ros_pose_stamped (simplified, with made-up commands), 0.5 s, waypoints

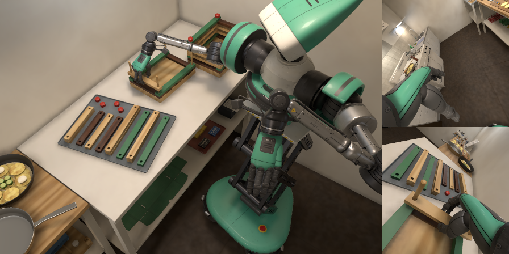R 200 -666 101, 0 0 -100, 99 15 0, 26, tips 15 25 124, 24 66 126, 6 67 125, -10 43 56, -20 37 57. L 409 198 450, 0 1 -100, -87 -50 0, 96, tips 15 12 123, 21 -106 124, 4 -106 125, -13 -107 122, -28 -104 102. Base. Camera 851 445 1244, -41 -48 -77, -74 67 -3
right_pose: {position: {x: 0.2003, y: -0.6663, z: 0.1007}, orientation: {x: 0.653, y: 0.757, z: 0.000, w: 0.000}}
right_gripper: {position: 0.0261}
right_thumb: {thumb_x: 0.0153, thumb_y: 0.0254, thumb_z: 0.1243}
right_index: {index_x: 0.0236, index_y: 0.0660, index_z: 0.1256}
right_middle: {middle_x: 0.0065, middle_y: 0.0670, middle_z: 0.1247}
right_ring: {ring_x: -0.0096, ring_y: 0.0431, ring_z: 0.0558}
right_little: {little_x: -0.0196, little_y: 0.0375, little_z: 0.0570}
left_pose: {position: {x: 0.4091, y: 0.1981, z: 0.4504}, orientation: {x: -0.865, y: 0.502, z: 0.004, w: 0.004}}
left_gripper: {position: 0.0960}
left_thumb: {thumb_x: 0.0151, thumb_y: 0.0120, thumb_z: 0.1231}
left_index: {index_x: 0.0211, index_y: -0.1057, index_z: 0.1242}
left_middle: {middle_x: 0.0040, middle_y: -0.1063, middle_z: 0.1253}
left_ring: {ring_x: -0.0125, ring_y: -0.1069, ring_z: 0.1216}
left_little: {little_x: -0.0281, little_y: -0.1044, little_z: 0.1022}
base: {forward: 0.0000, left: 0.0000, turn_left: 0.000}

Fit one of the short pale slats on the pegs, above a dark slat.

right_pose: {position: {x: 0.2005, y: -0.6658, z: 0.0778}, orientation: {x: 0.653, y: 0.757, z: -0.001, w: 0.001}}
right_gripper: {position: 0.0107}
right_thumb: {thumb_x: 0.0163, thumb_y: 0.0339, thumb_z: 0.1226}
right_index: {index_x: 0.0232, index_y: 0.0593, index_z: 0.1240}
right_middle: {middle_x: 0.0063, middle_y: 0.0638, middle_z: 0.1239}
right_ring: {ring_x: -0.0098, ring_y: 0.0426, ring_z: 0.0557}
right_little: {little_x: -0.0189, little_y: 0.0375, little_z: 0.0571}
left_pose: {position: {x: 0.4090, y: 0.1982, z: 0.4505}, orientation: {x: -0.865, y: 0.502, z: 0.004, w: 0.004}}
base: {forward: -0.0001, left: 0.0000, turn_left: 0.000}
